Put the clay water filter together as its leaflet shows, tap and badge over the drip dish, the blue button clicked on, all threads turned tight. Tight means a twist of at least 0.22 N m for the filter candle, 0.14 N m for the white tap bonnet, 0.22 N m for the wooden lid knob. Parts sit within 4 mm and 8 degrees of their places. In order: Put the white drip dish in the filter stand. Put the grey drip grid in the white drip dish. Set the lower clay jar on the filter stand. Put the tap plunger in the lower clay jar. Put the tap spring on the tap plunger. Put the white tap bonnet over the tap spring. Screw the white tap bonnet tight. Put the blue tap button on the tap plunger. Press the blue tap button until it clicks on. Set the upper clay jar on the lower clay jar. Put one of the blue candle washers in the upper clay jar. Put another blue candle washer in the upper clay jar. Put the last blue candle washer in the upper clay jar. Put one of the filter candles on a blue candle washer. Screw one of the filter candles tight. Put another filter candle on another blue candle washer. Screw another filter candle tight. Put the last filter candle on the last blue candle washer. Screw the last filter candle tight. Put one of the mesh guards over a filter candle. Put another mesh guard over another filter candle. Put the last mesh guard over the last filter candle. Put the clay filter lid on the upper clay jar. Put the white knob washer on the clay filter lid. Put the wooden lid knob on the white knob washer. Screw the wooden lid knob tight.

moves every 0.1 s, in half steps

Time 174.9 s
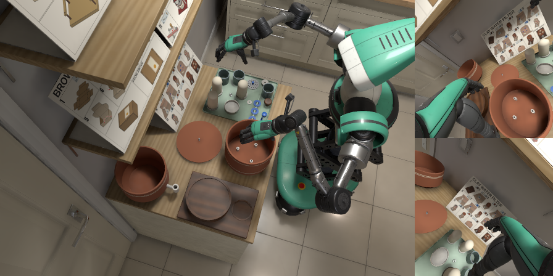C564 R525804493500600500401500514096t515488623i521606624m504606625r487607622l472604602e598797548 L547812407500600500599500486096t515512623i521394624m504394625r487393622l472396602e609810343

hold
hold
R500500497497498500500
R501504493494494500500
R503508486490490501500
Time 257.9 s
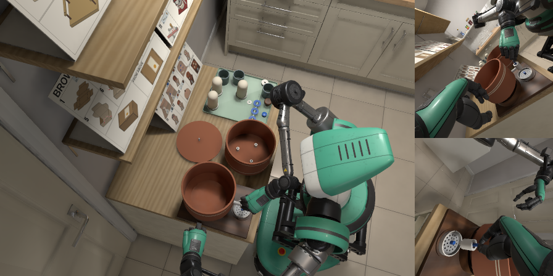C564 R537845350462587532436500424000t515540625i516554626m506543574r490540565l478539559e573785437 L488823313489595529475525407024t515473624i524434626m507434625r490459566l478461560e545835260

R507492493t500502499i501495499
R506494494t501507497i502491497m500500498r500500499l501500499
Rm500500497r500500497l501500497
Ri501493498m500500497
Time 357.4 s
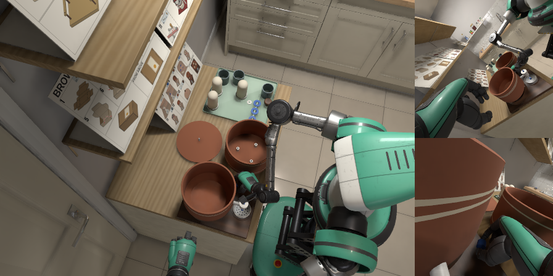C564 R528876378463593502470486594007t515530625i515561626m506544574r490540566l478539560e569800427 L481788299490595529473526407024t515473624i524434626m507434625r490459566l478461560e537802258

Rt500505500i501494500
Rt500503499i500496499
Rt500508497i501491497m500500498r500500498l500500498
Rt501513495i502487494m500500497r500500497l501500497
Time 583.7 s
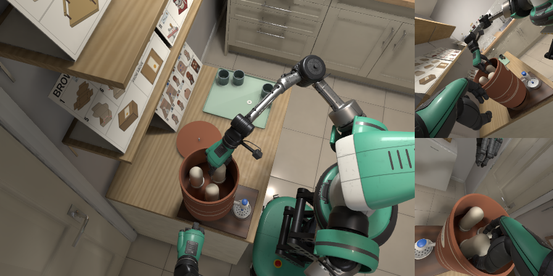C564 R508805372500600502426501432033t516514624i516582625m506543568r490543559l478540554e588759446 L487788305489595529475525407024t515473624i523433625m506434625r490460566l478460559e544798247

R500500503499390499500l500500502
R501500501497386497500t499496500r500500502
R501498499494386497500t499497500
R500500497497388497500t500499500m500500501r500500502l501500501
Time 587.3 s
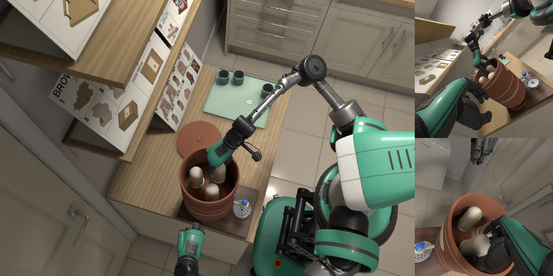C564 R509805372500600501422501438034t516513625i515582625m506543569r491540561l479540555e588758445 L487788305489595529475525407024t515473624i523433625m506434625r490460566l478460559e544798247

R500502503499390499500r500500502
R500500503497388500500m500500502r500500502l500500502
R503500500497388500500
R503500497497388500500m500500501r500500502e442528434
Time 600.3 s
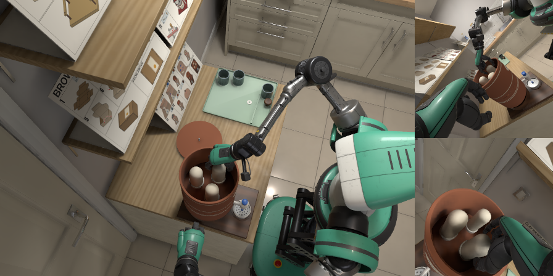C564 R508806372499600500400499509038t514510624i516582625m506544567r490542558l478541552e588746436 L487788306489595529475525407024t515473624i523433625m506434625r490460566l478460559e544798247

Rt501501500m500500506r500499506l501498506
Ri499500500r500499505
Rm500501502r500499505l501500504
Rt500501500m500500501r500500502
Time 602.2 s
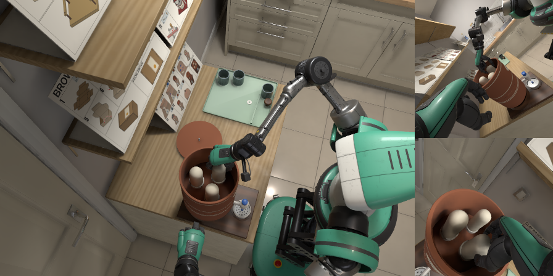C564 R508806371499600500400499509028t514517624i514575625m506544567r490540560l479540554e588746435 L487788306489595529475525407024t515473624i523433625m506434625r490460566l478460559e544798247

R500500494t503519496i503481496m500500497l500501498
Rt502518497i502483497m500500497r500501498l500501498
Rt503517497i502484497m500501498r500501498
Rt503518497i502483497
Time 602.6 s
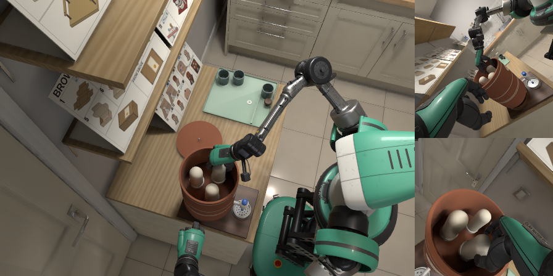C564 R508806371499600500400499510028t514516624i515575625m506544564r490541557l478541552e587746435 L487788306489595529475525407024t515473624i523433625m506434625r490460566l478460559e544798247

Rr500501499
Rr500502499
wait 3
R499500493
hold
R499500490
hold
hold
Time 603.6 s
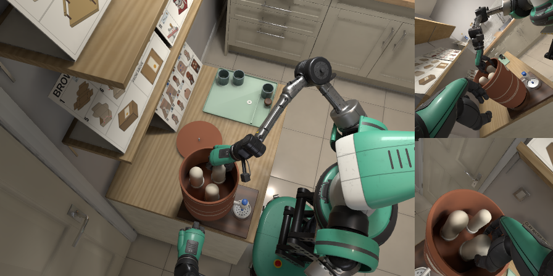C564 R508806371499600500400499510029t514516624i514575625m506545563r490543555l478541551e587746435 L487788306489595529475525407024t515473624i523433625m506434625r490460566l478460559e544798247

Rt505517497i503484497
hold
hold
Rt504519497i502483497
Rt505520496i503482496
Rt505521496i503481496
Rt505520496
Rt505521496
R500500497500500500500
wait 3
R500500500
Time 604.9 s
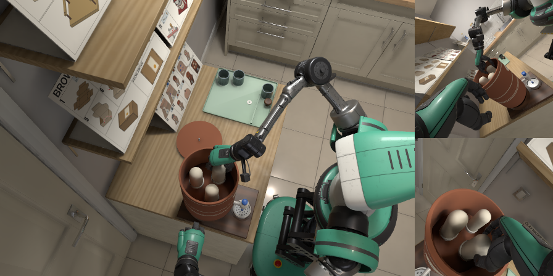C564 R508806371499600500400499510029t515516624i515575625m506545563r490543555l478541551e587746435 L487788306489595529475525407024t515473624i523433625m506434625r490460566l478460559e544798247

hold
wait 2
R500500497t503520496
R500498494500498500500t501510499i500491499
R500498492500496500500t500499500i500501500
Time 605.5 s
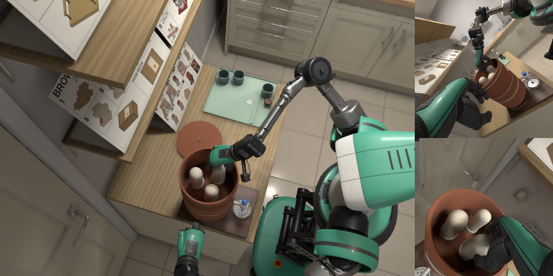C564 R508806371499600500400499509029t515516624i515576626m506545563r490543555l478541551e587747435 L487788306489595529475525407024t515473624i523433625m506434625r490460566l478460559e544798247

R500498494500498500500
R501496496500502500500t501498500i501501500
R500488497t501498500i501502500
R500478497t500497500i500503500
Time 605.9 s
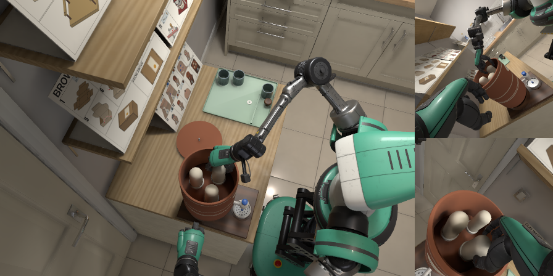C564 R508805370499600500400499509033t516513624i516578626m506545563r490543555l478541551e587746435 L487788305489595529475525407024t515473624i523433625m506434625r490460566l478460559e544798247

R500466500i500504500m500499505r500499502l501498502
R501458501m500500506r500498506l501498505
R501448501m500500506r500498504l501498505
R500446500m500500506r500499507
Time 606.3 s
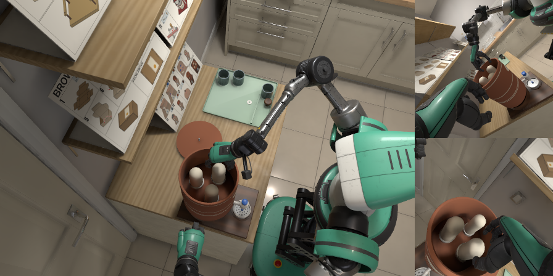C564 R508796370499600500400499509036t515511624i515581626m506544569r490541560l479539556e588745434 L487788306489595529475525407024t515473624i523433625m506434625r490460566l478460559e544798247

R500462500m500499505r500499505l500500502e508486494
R500486500r500499505l500500502
Rm500500502
Rt500501500l500500502
hold
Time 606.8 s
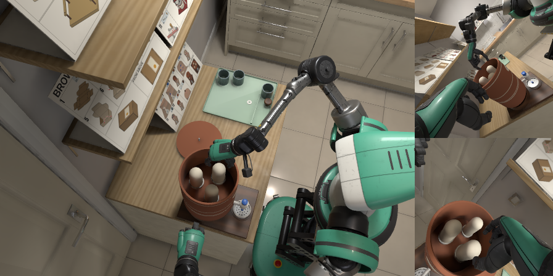C564 R508793370499600500400499509036t515511624i515582626m506544574r490540566l479539559e589743434 L487788306489595529475525407024t515473624i523433625m506434625r490460566l478460559e544798247

Rt500498500i500504500m500500504
Rt500490501i503512501m499505523
Rt500482500i505518500m498528544
Rt500480499i506516499m499554544
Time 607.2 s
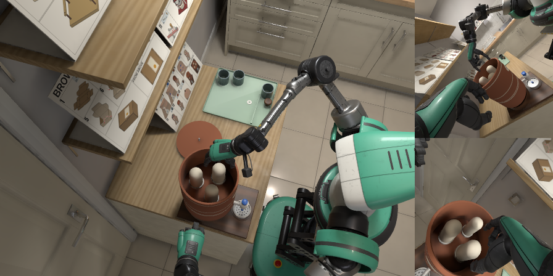C564 R508793370499600500400499509064t515498625i519597626m503557610r490540566l479539559e589743434 L487788306489595529475525407024t515473624i523433625m506434625r490460566l478460559e544798247

Rt500486498i506512498m498553526
Rm503536506
Rm502516499
hold
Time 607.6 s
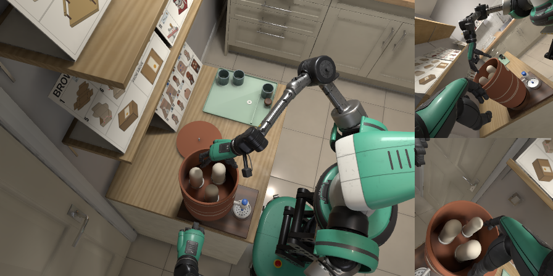C564 R508793370499600500400499509096t515488623i524606624m506605625r490540566l479539559e589743434 L487788306489595529475525407024t515473624i523433625m506434625r490460566l478460559e544798247

R503496503m501502500
R508476517497502500500
R518460535497504500500t500502501i500497501m500496501
R534476565496506501500t500508501i500492501m500491500
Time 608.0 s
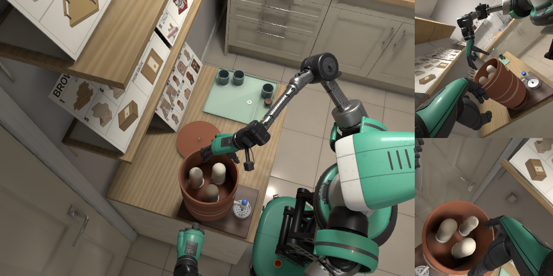C564 R510788375499600498401499511096t515489623i524604625m506604626r490540566l479539559e592743436 L487788305489595529475525407024t515473624i523433625m506434625r490460566l478460559e544798247

R547508586496506501500t500512501i500489501m500488500e562518571
R551532596494508500500t500513501i500488500m500489500e569530578
R550540595494506500500i500490500m500490500e572536572
R548546593496506501500i500496500m500495500
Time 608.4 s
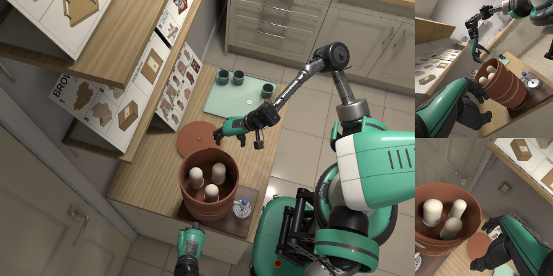C564 R519793392498600495401499515072t515503626i524590626m506591625r490540566l479539559e606748451 L487788306489595529475525407024t515473624i523433625m506434625r490460566l478460559e544798247

R548550590497506500500t500503498i500497500m500496500
R548550590496508499500t500502500i500496500m500495500r500500499
R548550590494508500500t499500500i500499500m500499500r499500500
R548550593496508501500t500504500i500499500m500498500
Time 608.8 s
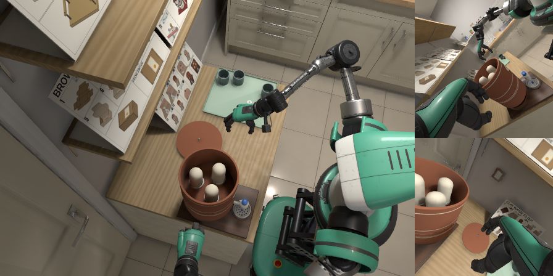C564 R530804413496600491402498521066t515505625i524586626m506586625r490540566l478539559e622761463 L487788306489595529475525407024t515473624i523433625m506434625r490460566l478460559e544798247

R547548592496506501500t500513499i500496500m500495499r500501498l500500499e588570531
R548550590496506499500t500499500i500501500m500501500r501500500l500500501
R548548590496506499500t500497500
R548550590497508500500r500500501
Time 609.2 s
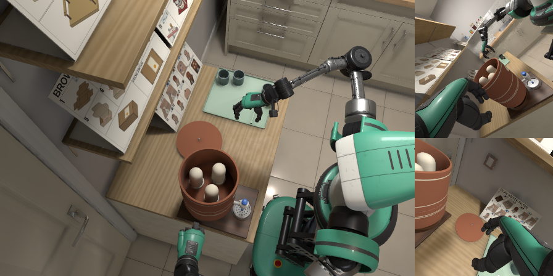C564 R539814431495599488403499525064t515507625i524587626m506587625r491540566l478539560e640776469 L487788306489595529475525407024t515473624i523433625m506434625r490460566l478460559e544798247

R547550592496508501500
R548550590496508501500
R547548592494506500500e575570479
R548548590496506501500e564564473
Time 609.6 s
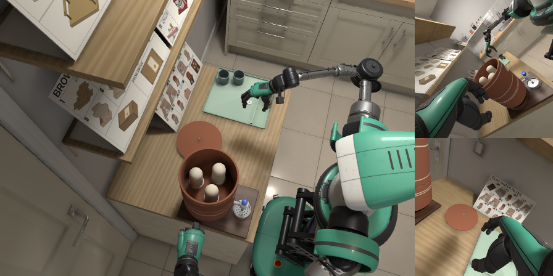C564 R549824450494599485405499530065t515507625i524587626m506587625r490540566l478539560e657792466 L487788306489595529475525407024t515473624i523433625m506434625r490460566l478460559e544798247

R547548592496508501500e558558470
R548550590497508500500e549546470
R547548592494508500500e542540472
R547550592494506500500
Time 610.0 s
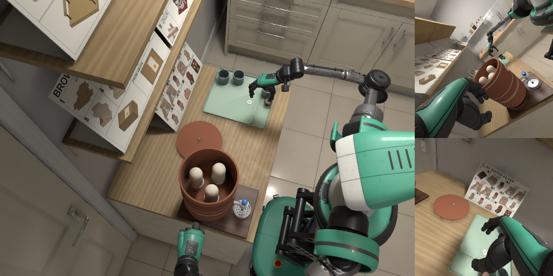C564 R558834469492598481407499536065t515507625i524587626m506587625r490540566l478539560e667802460 L487788306489595529475525407024t515473624i523433625m506434625r490460566l478460559e544798247

R547548592496506501500
R548552590497506500500
R548552590497506500500e514518486
R545556588497506500500e508518489
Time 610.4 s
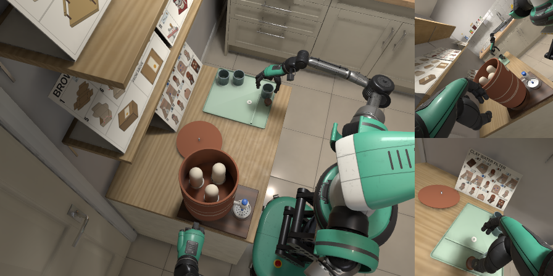C564 R567844485491597479408500539065t515507625i524587626m506587625r490540566l478539560e672806456 L487788306489595529475525407024t515473624i523433625m506434625r490460566l478460559e544798247

R541560581496508501500e503512494
R535566566e500508497
R527566549499506501500e497508500
R513554527e497506500
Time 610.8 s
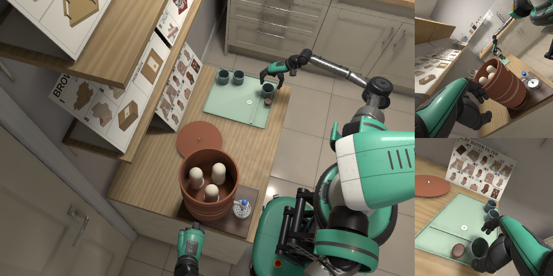C564 R574858500489597477410500543066t515507625i524587626m506587625r490540566l478539560e672808455 L487788306489595529475525407024t515473624i523433625m506434625r490460566l478460559e544798247

R506544508500502500500e497504500
R500524500e497502500
Re501500499
hold
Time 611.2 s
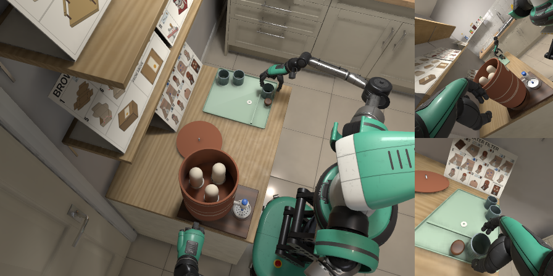C564 R575863501489597477410500543066t515507625i524587626m506587625r490540566l478539560e672809455 L487788306489595529475525407024t515473624i523433625m506434625r490460566l478460559e544798247

hold
hold
hold
R493514504e492490508
R489526508e486474517
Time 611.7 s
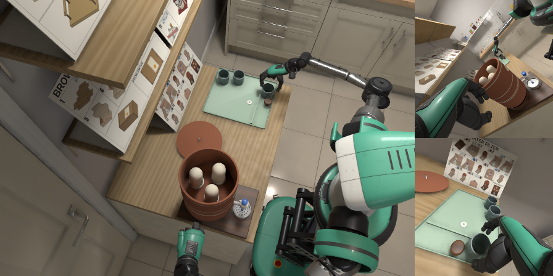C564 R574864501489597477410500543066t515507625i524587626m506587625r490540566l478539560e671808456 L487788306489595529475525407024t515473624i523433625m506434625r490460566l478460559e544798247

R490528510e486472517
R496524504500498500500t500502500i500499500m500497500e487484513
R499514501t500504500i500496500m500495500e493490507
Rt500504500m500495500e496492504
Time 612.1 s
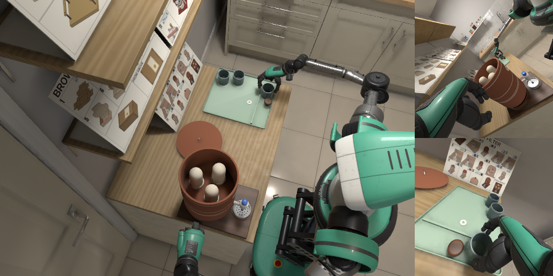C564 R573869502489597477409500542062t515508625i524586626m506585625r490540566l478539560e669804459 L487788306489595529475525407024t515473624i523433625m506434625r490460566l478460559e544798247

R500500500500500500500t500504500i500496500m500495500
Rt500504500i500496500m500495500
Ri500495500m500495500
Rt500499500i500495500m500500499
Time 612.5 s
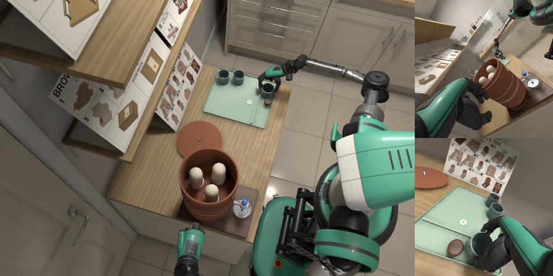C564 R573869502489597477409500542054t515511625i524581626m506580626r490540566l478539560e668803459 L487788306489595529475525407024t515473624i523433625m506434625r490460566l478460559e544798247

R500498500i500495500m500501500
R501496499t500503500i500499500m500498500l501500499
R501486499t500510499i500498499m500495499r500500498l501500498e503486503
R499460496t501516498i499495499m500492498r500500497l501500497e507482501
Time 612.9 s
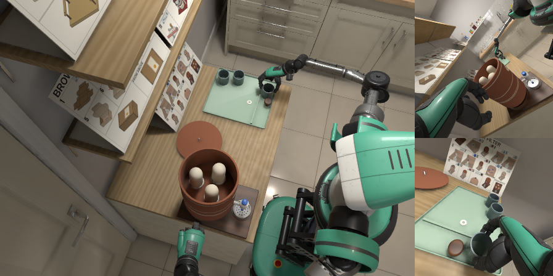C564 R573868502489597476409500542054t515510625i524579626m506580625r490540566l479539560e669802459 L487788306489595529475525407024t515473624i523433625m506434625r490460566l478460559e544798247

R490434487t501516498i499493499
R477418469500504500500i499492499m500491498r500500497l501500497
R467418448500508500500r500500497
R456426431500510500500l500500498
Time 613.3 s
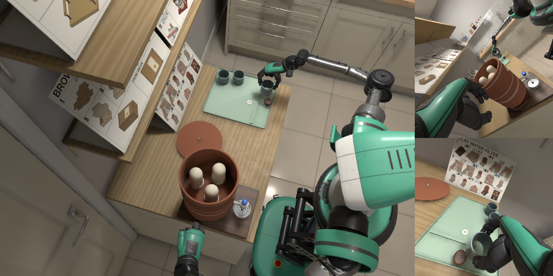C564 R569853496488597477411500545051t515512624i524579625m506579625r490540562l479539556e671800458 L487788306489595529475525407024t515473624i523433625m506434625r490460566l478460559e544798247

R450436422500510500500r500500497l500500498e497494503
R448440419500512500500e490494507
R448440419500512500500m500492499r500501497l500501498e482488513
R448440419497512500500e470482518
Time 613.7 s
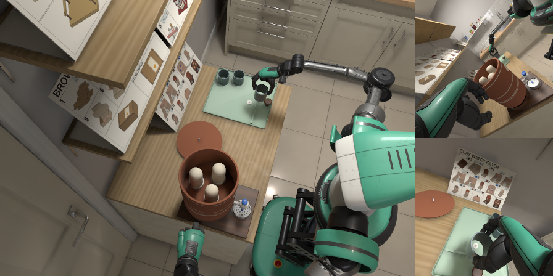C564 R560842482487597479414500551051t515512624i524579625m506579625r491540559l479539554e669798460 L487788306489595529475525407024t515473624i523433625m506434625r490460566l478460559e544798247

R448442419497510500500e465482521
R448440419500512500500r499501499l500501498
R449442418500512500500
R448440419500512500500
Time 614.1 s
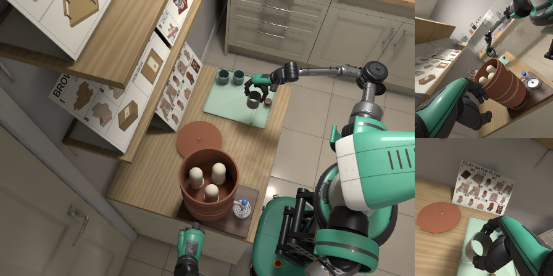C564 R548829463485597479419500559051t515512624i524579625m506579625r490541557l478541551e661793464 L487788306489595529475525407024t515473624i523433625m506434625r490460566l478460559e544798247

R448440419499510501500r500501499l500501499
R448440419499510501500
R449440418500510500500
R450440419499512499500
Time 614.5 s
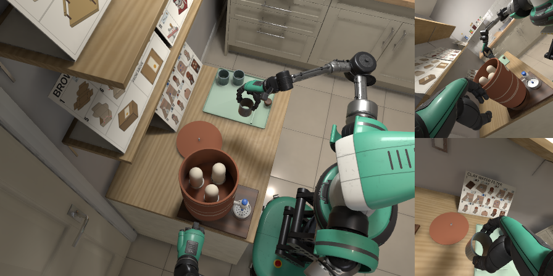C564 R538817447483597480424500564051t515512624i524579625m506579625r490542556l478542551e645783469 L487788306489595529475525407024t515473624i523433625m506434625r490460566l478460559e544798247

R448440419499512499500e409432500
R448440419500512500500
R448440419501512501500
R449442418500510500500
